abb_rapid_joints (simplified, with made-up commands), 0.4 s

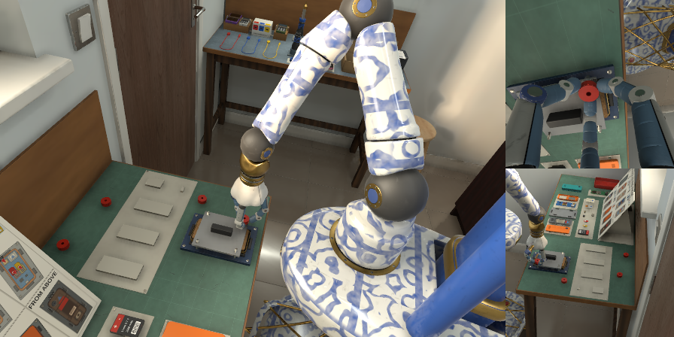R joints 51 38 50 140 -67 31 -92, 350 -27 50, 0 0 -100, -84 54 0, 24, tips 0 -22 147, 17 10 147, -16 10 147. Torso joints 542. Base. Camera 213 526 737, 18 -72 -66, -93 -35 13
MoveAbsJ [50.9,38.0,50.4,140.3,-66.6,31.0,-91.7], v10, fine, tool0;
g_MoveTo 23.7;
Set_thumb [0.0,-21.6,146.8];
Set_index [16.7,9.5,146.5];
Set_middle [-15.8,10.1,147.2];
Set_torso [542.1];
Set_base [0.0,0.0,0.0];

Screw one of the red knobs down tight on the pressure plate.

MoveAbsJ [42.5,33.6,41.0,140.3,-59.7,24.9,-48.7], v100, fine, tool0;
g_MoveTo 5.0;
Set_thumb [0.0,-7.9,140.7];
Set_index [1.3,1.2,138.1];
Set_middle [-1.6,1.0,138.1];
Set_torso [543.2];
Set_base [-0.1,-0.1,0.0];
